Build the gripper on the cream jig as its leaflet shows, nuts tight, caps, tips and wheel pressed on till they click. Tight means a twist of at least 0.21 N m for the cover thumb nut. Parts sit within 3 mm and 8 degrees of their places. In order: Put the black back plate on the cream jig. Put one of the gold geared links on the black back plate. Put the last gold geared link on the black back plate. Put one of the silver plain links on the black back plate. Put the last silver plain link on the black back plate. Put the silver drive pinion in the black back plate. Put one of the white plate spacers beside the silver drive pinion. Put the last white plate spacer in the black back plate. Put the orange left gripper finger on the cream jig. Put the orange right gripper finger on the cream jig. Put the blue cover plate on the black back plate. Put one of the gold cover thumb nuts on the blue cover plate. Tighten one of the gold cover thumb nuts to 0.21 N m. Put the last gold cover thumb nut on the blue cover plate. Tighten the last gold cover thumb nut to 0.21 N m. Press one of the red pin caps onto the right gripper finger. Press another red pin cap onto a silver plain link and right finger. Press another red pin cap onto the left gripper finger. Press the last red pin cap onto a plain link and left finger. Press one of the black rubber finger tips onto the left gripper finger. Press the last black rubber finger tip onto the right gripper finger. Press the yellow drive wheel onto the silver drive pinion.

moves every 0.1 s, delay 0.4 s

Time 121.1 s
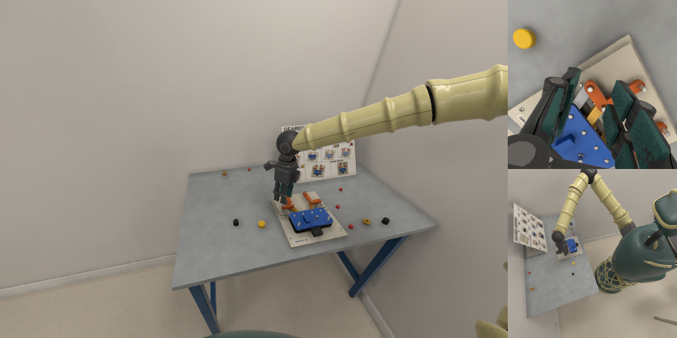C534 R529618379501600499553500585038e622506320

R463505535501464500500
R463506534501464500500
R463506534501463500500
R463506535501463501500
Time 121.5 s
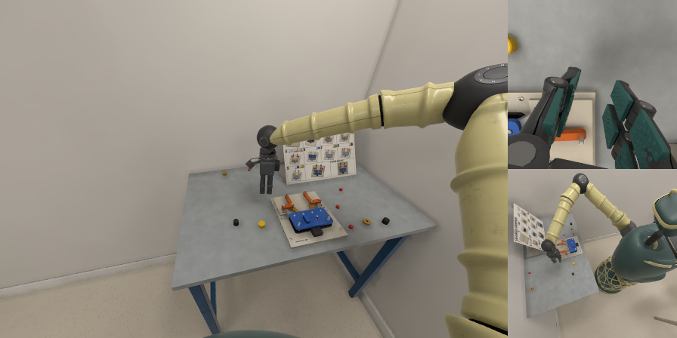C534 R513619394500600499500501600038e610516334

R463506535501464501500
R464507535501464500500
R463507535501464500500
R463507535501464500500e456524514
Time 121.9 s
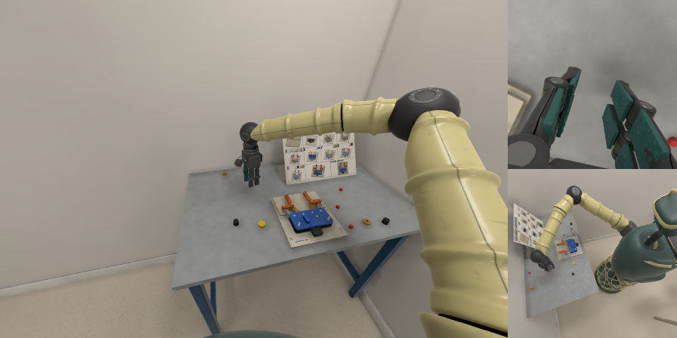C534 R496622409500600499447501585038e595527346

R463508534502464501500e455523512
R464508533502465501500
R467508531501468500500
R472507527501472500500
